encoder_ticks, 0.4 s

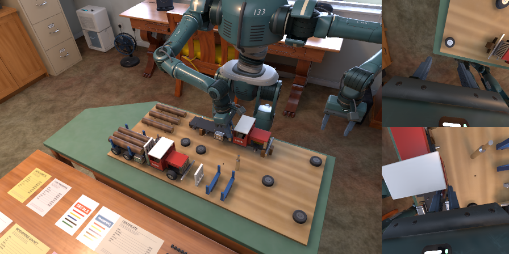R joints 69 9 -88 86 -107 72 -14, 424 87 97, 0 27 -96, 100 1 0, 14. L joints 92 94 -98 117 -93 85 23, 330 441 188, 0 0 -100, 0 -100 0, 63. Torso joints 502. Base. Camera 1116 342 845, -61 -39 -69, -49 87 -6
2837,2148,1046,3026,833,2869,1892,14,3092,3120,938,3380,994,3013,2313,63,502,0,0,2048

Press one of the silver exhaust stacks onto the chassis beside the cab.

2840,2144,1048,3020,841,2876,1889,24,3091,3120,937,3380,993,3011,2313,63,502,0,0,2048
